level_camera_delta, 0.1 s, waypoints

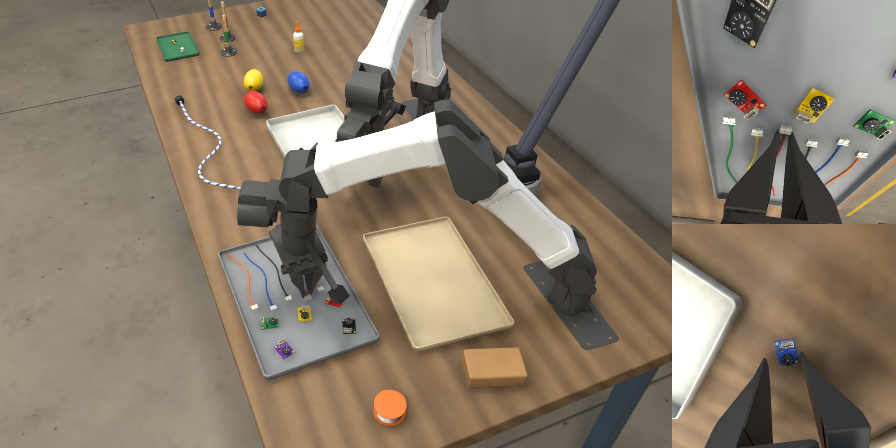R 66 811 1038, -2 99 12, 92 6 -38, 36. L -66 817 709, -8 98 17, -92 -1 -39, 11. Camera 834, -1 68 73, 100 2 0

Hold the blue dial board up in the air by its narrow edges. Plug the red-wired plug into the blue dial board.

R502500499500500500499 L500500500500500501496
